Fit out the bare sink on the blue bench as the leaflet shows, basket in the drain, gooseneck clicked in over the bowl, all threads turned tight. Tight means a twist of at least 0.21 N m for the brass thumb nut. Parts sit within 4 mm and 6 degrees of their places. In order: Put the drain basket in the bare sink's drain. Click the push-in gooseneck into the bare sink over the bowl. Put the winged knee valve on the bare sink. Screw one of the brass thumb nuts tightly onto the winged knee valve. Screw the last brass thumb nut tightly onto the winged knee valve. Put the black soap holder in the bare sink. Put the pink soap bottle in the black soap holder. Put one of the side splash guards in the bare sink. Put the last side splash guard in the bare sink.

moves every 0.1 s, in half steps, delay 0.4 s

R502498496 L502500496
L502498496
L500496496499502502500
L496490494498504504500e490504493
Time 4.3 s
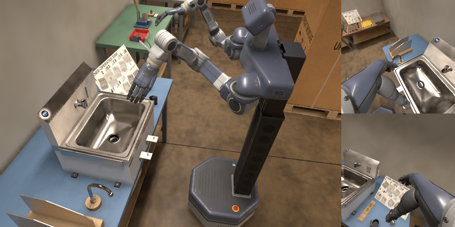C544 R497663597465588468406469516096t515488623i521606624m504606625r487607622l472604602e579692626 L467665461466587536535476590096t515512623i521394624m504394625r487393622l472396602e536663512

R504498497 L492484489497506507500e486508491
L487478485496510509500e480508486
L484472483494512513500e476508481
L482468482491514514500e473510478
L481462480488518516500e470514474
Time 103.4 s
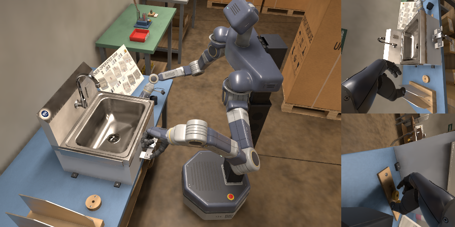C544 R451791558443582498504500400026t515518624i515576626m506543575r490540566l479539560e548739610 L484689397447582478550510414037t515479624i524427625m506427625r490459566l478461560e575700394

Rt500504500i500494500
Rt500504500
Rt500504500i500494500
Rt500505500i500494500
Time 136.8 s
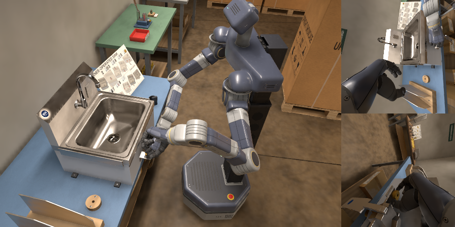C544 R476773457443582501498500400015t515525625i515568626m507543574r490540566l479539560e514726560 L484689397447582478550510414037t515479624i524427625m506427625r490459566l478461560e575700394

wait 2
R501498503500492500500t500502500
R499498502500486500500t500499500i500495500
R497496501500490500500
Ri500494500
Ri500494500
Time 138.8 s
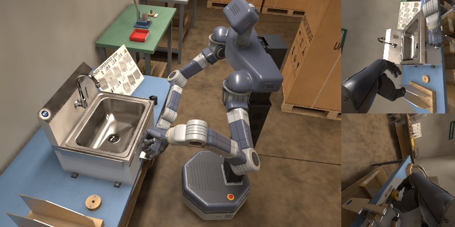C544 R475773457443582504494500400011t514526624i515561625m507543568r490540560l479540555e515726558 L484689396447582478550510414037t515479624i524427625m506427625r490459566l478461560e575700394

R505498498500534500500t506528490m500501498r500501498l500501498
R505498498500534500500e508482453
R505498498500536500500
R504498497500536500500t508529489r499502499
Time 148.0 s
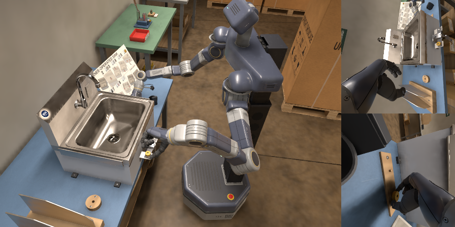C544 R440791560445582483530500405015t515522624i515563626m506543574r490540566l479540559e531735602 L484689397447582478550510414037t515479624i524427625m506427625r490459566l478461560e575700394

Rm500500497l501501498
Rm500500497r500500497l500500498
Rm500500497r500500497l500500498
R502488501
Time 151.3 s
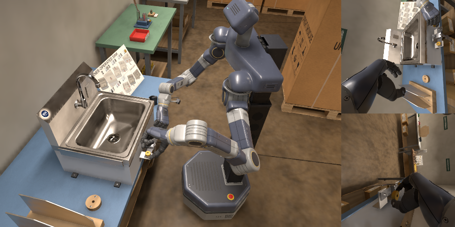C544 R485762488448583478539500408013t516525624i516562625m506545563r490543556l478542551e533742586 L484689396447582478550510414037t515479624i524427625m506427625r490459566l478461560e575700394

hold
hold
hold
hold
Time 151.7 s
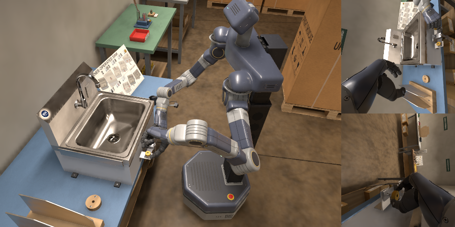C544 R483768487448582477540500408013t516525624i516562625m506545563r490543556l478542551e534742586 L484689397447582478550510414037t515479624i524427625m506427625r490459566l478461560e575700394

R500502500
R501506498
R501506498
R502506501
R501506503
R501508503
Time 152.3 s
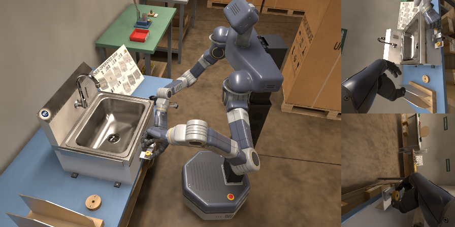C544 R482769487447582477540500408013t516525624i516562625m506545563r490543556l478542551e534743586 L484689397447582478550510414037t515479624i524427625m506427625r490459566l478461560e575700394

R502504501500504500500
R502500501500508500500
R502500501500514500500
R502500501500518500500
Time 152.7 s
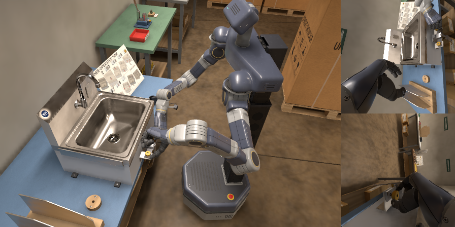C544 R482771486447582477540500408013t516525624i516562625m506545563r490543556l478542551e534743585 L484689397447582478550510414037t515479624i524427625m506427625r490459566l478461560e575700394

R503500499500520500500
R503500499499522502500
R502500501499518502500
R502498501500514500500
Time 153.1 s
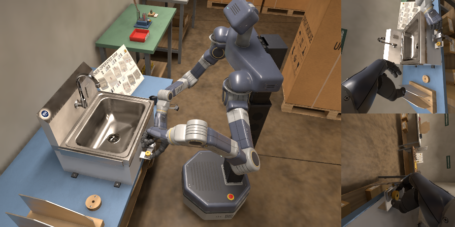C544 R482771486446582481534500406013t516525624i516562625m506545563r490543556l478542551e536744585 L484689397447582478550510414037t515479624i524427625m506427625r490459566l478461560e575700394

hold
hold
hold
R503502504t502509498i501492498
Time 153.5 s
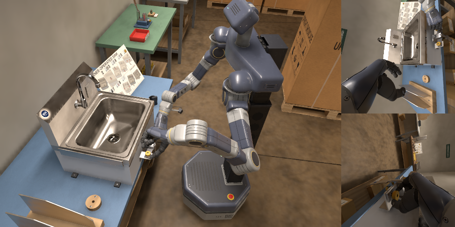C544 R482771486444582489519500402013t515525624i516562625m506545563r490543556l478542551e540746582 L484689397447582478550510414037t515479624i524427625m506427625r490459566l478461560e575700394

R505502504t500499500i500499500
R505502504t500498500i500501500
Rt500498500i500501500
hold
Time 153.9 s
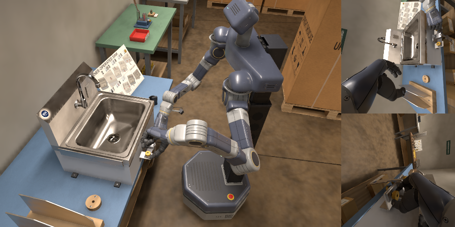C544 R482771486443582491516500401013t515525624i516562625m506545563r490543556l478542551e540747582 L484689397447582478550510414037t515479624i524427625m506427625r490459566l478461560e575700394

hold
Rt500501500i500499499
R501498503t500502500
hold
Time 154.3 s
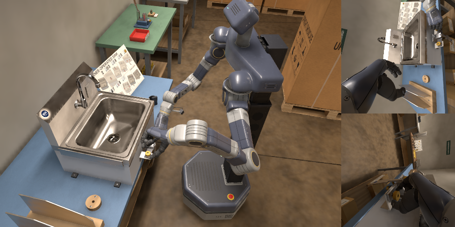C544 R482772487443582491516500401016t515523624i516565626m506545563r490543556l478542551e541747582 L484689397447582478550510414037t515479624i524427625m506427625r490459566l478461560e575700394

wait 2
Rt500501500
R497498501
R487496500i500498500
R490496493i501498500
R511496481
R529500490i500501500
R540500515
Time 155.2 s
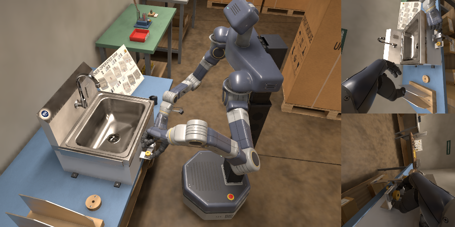C544 R481772487444582491516500401015t515525624i516565625m506545563r490543556l478542551e541747582 L484689397447582478550510414037t515479624i524427625m506427625r490459566l478461560e575700394

R525498530t503508499
R489496532t503506499i500502500m500500501r500500501l500500501
R464500516t501502500i500502500m500499505r500498504e471486510
R456500490t500499500i499501500r500499504l500499501
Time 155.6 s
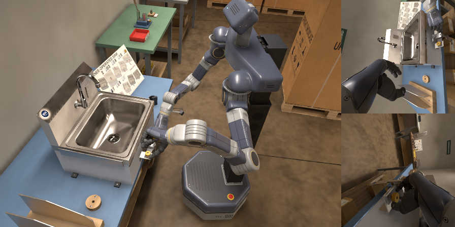C544 R483772485443582491516500401020t513519625i516564625m506545563r490543556l478542551e540746581 L483689397447582478550510414037t515479624i524427625m506427625r490459566l478461560e575700394

R475500474i499496499m500499505r500500503l500500501
R517498470r500500502l500500501
R541498489m500500502r500498503l501498503
R548498516t501503500m500500502r500498503l501498504
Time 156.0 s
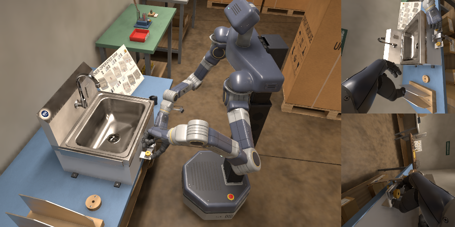C544 R481771488443582490517500401016t516527624i516572626m506544566r490542558l478541552e542747583 L484689396447582478550510414037t515479624i524427625m506427625r490459566l478461560e575700394

R527498531m500500502r500499503
R487498531t502506500m500500502
R464500516t501502500m500500502r500500502l501500502
R457500488t500499500m500500502r500500502
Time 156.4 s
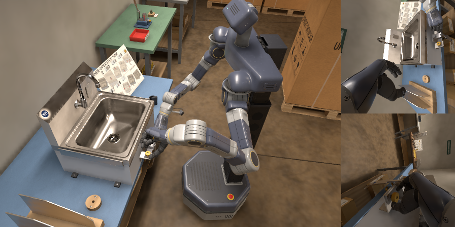C544 R483772485443582491516500401021t513519625i515567625m507544569r490541562l478540554e539746581 L483689397447582478550510414037t515479624i524427625m506427625r490459566l478461560e575700394

R476500473t500499500m500500502
R517498470l500500501
R540498491l500500501
R548498516m500500501l500500501
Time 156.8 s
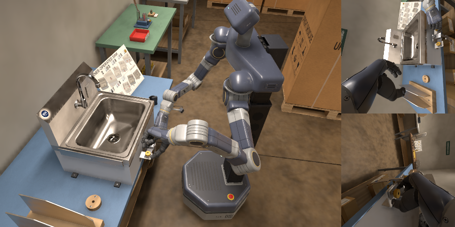C544 R481771488444582490517500401016t515527624i515572626m507544572r490540564l479539557e542747583 L484689396447582478550510414037t515479624i524427625m506427625r490459566l478461560e575700394

R527498531t503507499
R489498532t502506499
R464500514t500502500
R457500488t499500500
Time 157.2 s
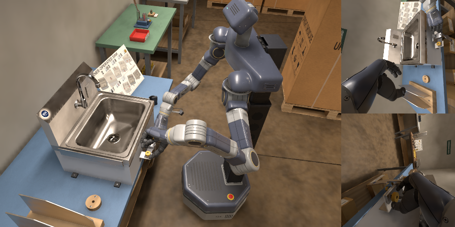C544 R483772485443582491516500401021t513520625i515568625m507544573r490540565l479539559e539746581 L483689397447582478550510414037t515479624i524427625m506427625r490459566l478461560e575700394

R475500474t500499500
R517498470t500499500
R541498489
R548498516
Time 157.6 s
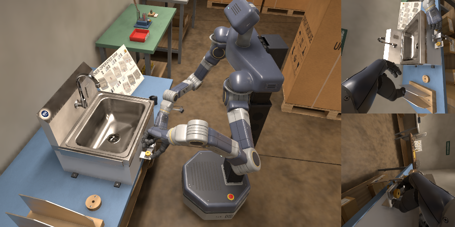C544 R481771488443582490517500401016t515527624i515572626m507544574r490540566l479539559e542747583 L484689396447582478550510414037t515479624i524427625m506427625r490459566l478461560e575700394

R527498531t503507499
R487498531t502506499e503498517
R464500514t501502500
R457500488
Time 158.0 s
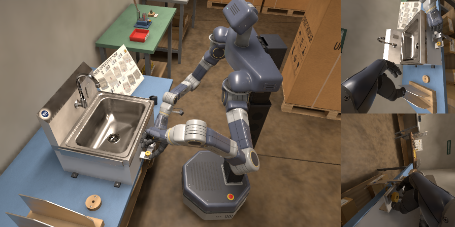C544 R483772485443582491516500401021t512520625i515568625m507544574r490540566l479539559e539746581 L483689397447582478550510414037t515479624i524427625m506427625r490459566l478461560e575700394

R476500475t500499501
R517498470t500499500
R541496489r500500501
R548498516
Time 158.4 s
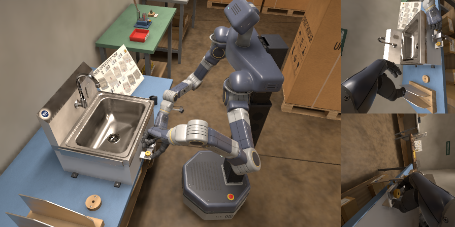C544 R481772488443582490517500401016t515527624i515572626m507544574r490540566l479539559e542747583 L484689396447582478550510414037t515479624i524427625m506427625r490459566l478461560e575700394

R527498531t503507499
R487498531t502506499
R464500516t500502500
R457500488
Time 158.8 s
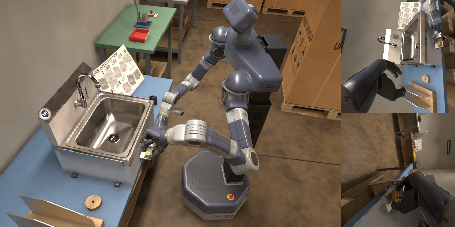C544 R483772485443582491516500401021t513519625i515568625m507544574r490540566l479539559e539746581 L483689397447582478550510414037t515479624i524427625m506427625r490459566l478461560e575700394

R476500473
R517498470t500499500
R538498490
R541498516
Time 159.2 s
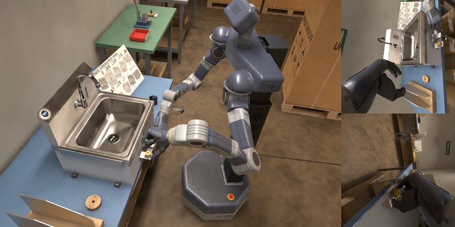C544 R481772488444582490517500401016t515527624i515572626m507544574r490540566l479539559e542747583 L484689396447582478550510414037t515479624i524427625m506427625r490459566l478461560e575700394

R525498521t503507499
R495498511
R481500502t501502500
hold
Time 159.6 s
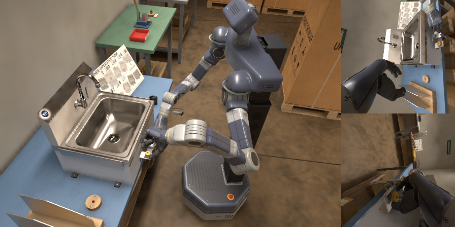C544 R483772485443582491516500401020t512520625i515568625m507544574r490540566l479539559e539746581 L483689397447582478550510414037t515479624i524427625m506427625r490459566l478461560e575700394

R497498501t499500500
hold
hold
hold
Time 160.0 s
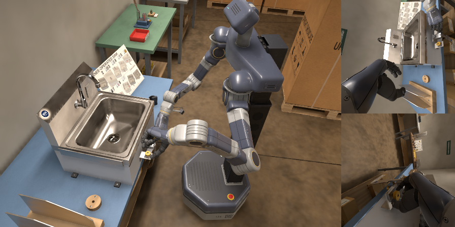C544 R482772487443582491516500401015t516525624i515568625m507544574r490540566l479539559e541747582 L484689396447582478550510414037t515479624i524427625m506427625r490459566l478461560e575700394

R492500498
R487500496t500501500
R502498487
R522498482
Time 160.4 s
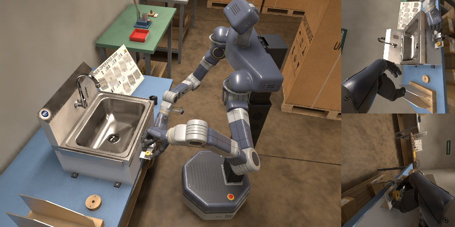C544 R482772487443582491516500401015t515525624i515568625m507544574r490540566l479539559e541747582 L484689397447582478550510414037t515479624i524427625m506427625r490459566l478461560e575700394

R535500501
R537498525t503507499
R508496533t504509499
R473498527t501504499
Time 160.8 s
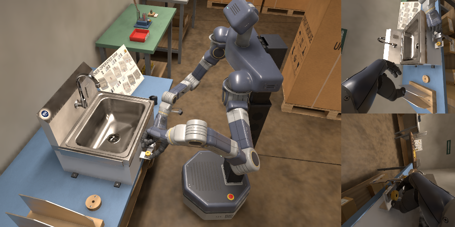C544 R481772485443582491516500401019t514522625i515568625m507544574r490540566l479539559e539746581 L483689397447582478550510414037t515479624i524427625m506427625r490459566l478461560e575700394

R460502500t500501500
R461502479t499499500
R494500471
R531498477t500499500e498500490
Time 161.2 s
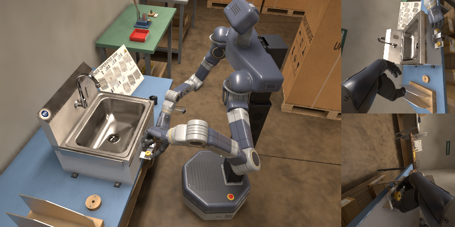C544 R484772489443582490516500401014t515527624i515569625m507544574r490540566l479539559e545748583 L484688396447582478550510414037t515479624i524427625m506427625r490459566l478461560e575700394

R545496504
R543496525
R509498531t504508499
R472500526t501503500
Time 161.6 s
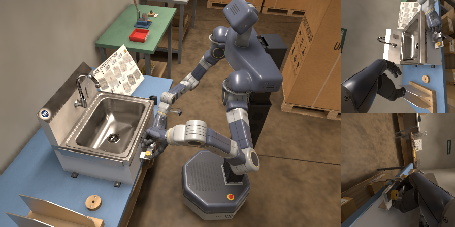C544 R480772485443582491516500401017t513523624i515568625m507544574r490540566l479539559e538746581 L483689397447582478550510414037t515479624i524427625m506427625r490459566l478461560e575700394

R459500502t500501500
R461500479t499499500
R494500471
R533498478
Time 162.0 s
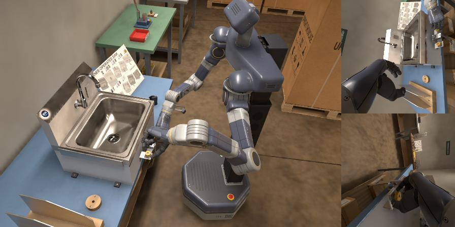C544 R484772489443582490516500401015t515526624i515569625m507544574r490540566l479539559e544748583 L484688396447582478550510414037t515479624i524427625m506427625r490459566l478461560e575700394

R545498504
R541496525t503505500
R509496531t504508499
R473500527t502503500
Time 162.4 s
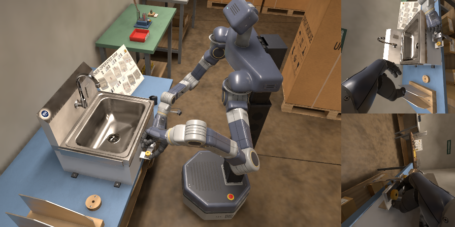C544 R480772485443582491516500401017t514524624i515568625m507544574r490540566l479539559e537745581 L483689397447582478550510414037t515479624i524427625m506427625r490459566l478461560e575700394

R459502502t500501500
R461500479t499499500
R494500471
R531498477
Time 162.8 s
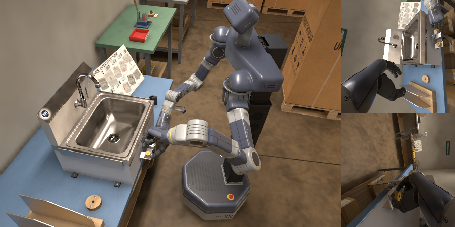C544 R484772489443582490516500401015t515526624i515568625m507544574r490540566l479539559e545748583 L484688396447582478550510414037t515479624i524427625m506427625r490459566l478461560e575700394

R546498502
R543498525t503505500
R509496531t504508499
R472498526
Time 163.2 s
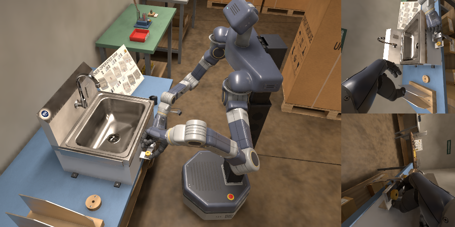C544 R480772485443582491516500401017t513524624i515568625m507544574r490540566l479539559e538745581 L483689397447582478550510414037t515479624i524427625m506427625r490459566l478461560e575700394

R459500502t500501500
R461502479t500499500
R496500471
R534498476
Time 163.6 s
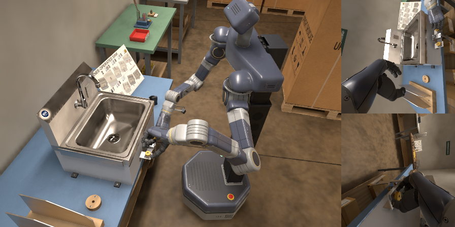C544 R484772489443582490516500401015t515526624i515568625m507544574r490540566l479539559e545748583 L484688397447582478550510414037t515479624i524427625m506427625r490459566l478461560e575700394

R546498502e524512505
R541496525t502505500
R508496533t503509499
R472500526t501504500
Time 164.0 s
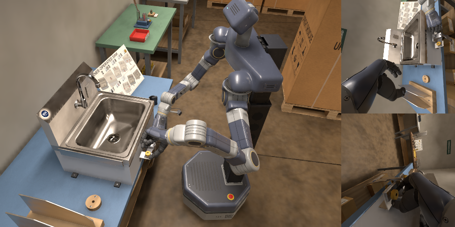C544 R480772485443582491516500401017t514523624i515568625m507544574r490540566l479539559e538746581 L483689397447582478550510414037t515479624i524427625m506427625r490459566l478461560e575700394

R460502500t500501500
R461500479t500499500
R496500471
R531498477
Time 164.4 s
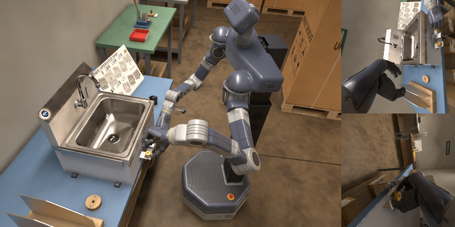C544 R484772489443582490516500401015t515526624i515569625m507544574r490540566l479539559e544748583 L484688396447582478550510414037t515479624i524427625m506427625r490459566l478461560e575700394

R541496502
R536496522
R512498517t503508499
R485498504
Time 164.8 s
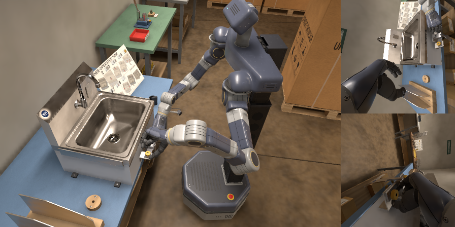C544 R480772485443582491516500401017t514523625i515568625m507544574r490540566l479539559e537745581 L483689397447582478550510414037t515479624i524427625m506427625r490459566l478461560e575700394

R482500500t500501500
hold
hold
R502498501t499501500
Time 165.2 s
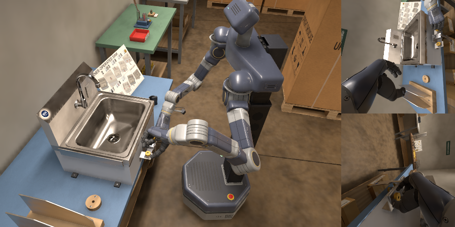C544 R484772487443582490516500401014t515526624i515568625m507544574r490540566l479539559e543748582 L484688397447582478550510414037t515479624i524427625m506427625r490459566l478461560e575700394

hold
R491498500
R486498497
R500498487
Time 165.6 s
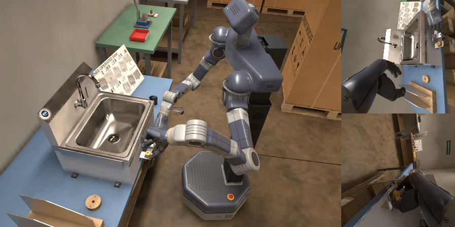C544 R482772487443582491516500401015t515525624i515568625m507544574r490540566l479539559e541747582 L484689397447582478550510414037t515479624i524427625m506427625r490459566l478461560e575700394

R522500482
R535500501
R537500525t503507499
R507498532t504509499
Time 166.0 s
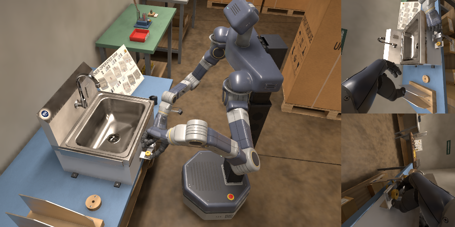C544 R480772486443582491516500401015t515525625i515568625m507544574r490540566l479539559e539746582 L484689397447582478550510414037t515479624i524427625m506427625r490459566l478461560e575700394

R473498527t502504499
R460500500t500501500
R461500479t499499500
R496498471
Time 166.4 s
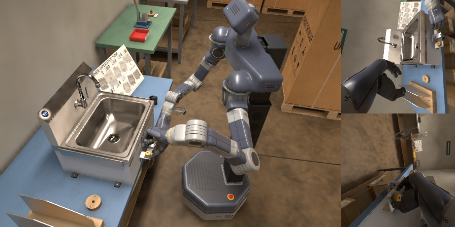C544 R486772488443582490516500401015t515525624i515568625m507544574r490540566l479539559e544748582 L484689397447582478550510414037t515479624i524427625m506427625r490459566l478461560e575700394

R533498478
R546498502
R541498525t503505499
R509496531t504508499
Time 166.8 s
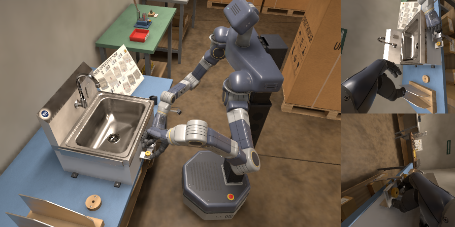C544 R479772486444582491516500401014t515527624i515568625m507544574r490540566l479539559e538746582 L483689396447582478550510414037t515479624i524427625m506427625r490459566l478461560e575700394

R473500527t502503500
R459502502
R461500479t500499500
R494500471
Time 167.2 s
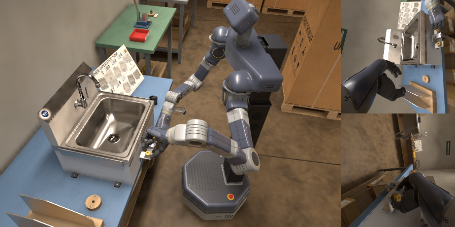C544 R486772488443582490516500401015t514525624i515568625m507544574r490540566l479539559e544748582 L484688397447582478550510414037t515479624i524427625m506427625r490459566l478461560e575700394

R531498477
R546498502
R543498525t502505500e541516516
R509496531t503508499
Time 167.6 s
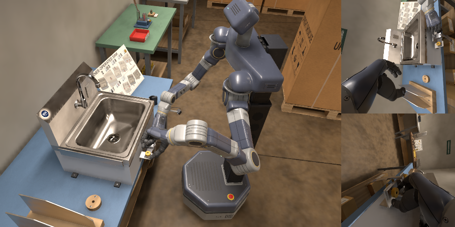C544 R479772486444582491516500401014t515526624i515568625m507544574r490540566l479539559e539746582 L483689396447582478550510414037t515479624i524427625m506427625r490459566l478461560e575700394

R472498526
R460500500t500501500
R461502479t500499500
R496500471
